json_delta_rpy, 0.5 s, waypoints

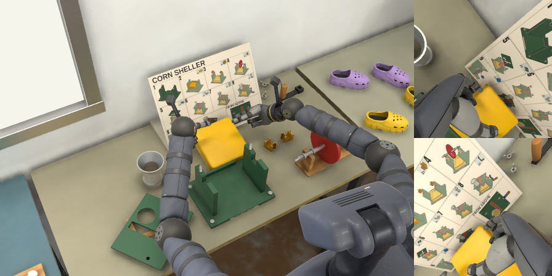R 775 -81 916, 24 89 -39, 69 -44 -58, 52, tips 15 1 125, 15 92 126, 6 43 74, -10 40 66, -21 39 60. L 758 69 924, 40 -77 -49, -29 -61 73, 51, tips 15 -2 125, 15 -92 126, 6 -44 74, -10 -40 66, -22 -39 60. Base. Camera -210 384 2071, 61 -22 -76, -33 -94 1

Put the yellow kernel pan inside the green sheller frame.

{"right": {"position": {"x": 4.7, "y": 1.0, "z": -22.1}, "rotation": {"roll": -0.1, "pitch": 0.0, "yaw": 0.0}, "grip": 0.53, "thumb": {"thumb_x": 0.0, "thumb_y": 0.1, "thumb_z": 0.0}, "index": {"index_x": 0.5, "index_y": -0.7, "index_z": 0.4}, "middle": {"middle_x": -0.1, "middle_y": 0.0, "middle_z": 0.2}, "ring": {"ring_x": 0.0, "ring_y": 0.4, "ring_z": 0.0}, "little": {"little_x": 0.2, "little_y": 0.4, "little_z": -0.2}}, "left": {"position": {"x": 5.3, "y": -0.6, "z": -22.0}, "thumb": {"thumb_x": 0.5, "thumb_y": -0.3, "thumb_z": 0.3}, "index": {"index_x": 0.0, "index_y": -0.2, "index_z": 0.0}, "middle": {"middle_x": 0.3, "middle_y": 0.0, "middle_z": 0.4}, "ring": {"ring_x": 0.0, "ring_y": -0.2, "ring_z": -0.3}, "little": {"little_x": 0.3, "little_y": -0.1, "little_z": -1.0}}}
